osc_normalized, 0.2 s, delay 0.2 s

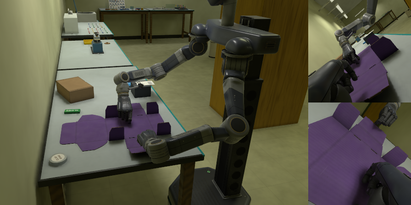R 517 -39 -1, 0 1 -100, -2 100 1, 29, tips 16 17 107, 16 77 108, 6 44 74, -10 40 66, -21 39 59. L 468 265 31, 1 -51 -86, -2 86 -51, 28, tips 16 -17 106, 16 -77 107, 6 -43 75, -10 -40 66, -21 -39 59. Base. Camera 677 1198 677, -21 -89 -41, -97 23 2

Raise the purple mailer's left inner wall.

[0.000, 0.000, 0.000, 0.000, 0.000, 0.000, 0.34, 0.000, 0.000, 0.000, 0.000, 0.000, 0.000, 0.000, 0.000, 0.000, 0.000, 0.000, 0.000, 0.000, 0.000, 0.000, 0.005, -0.073, 0.139, 0.079, 0.002, 0.002, 0.44, 0.000, 0.000, 0.000, 0.000, 0.000, 0.000, 0.000, 0.000, 0.000, 0.000, 0.000, 0.000, 0.000, 0.000, 0.000, 0.000, 0.000, 0.000]
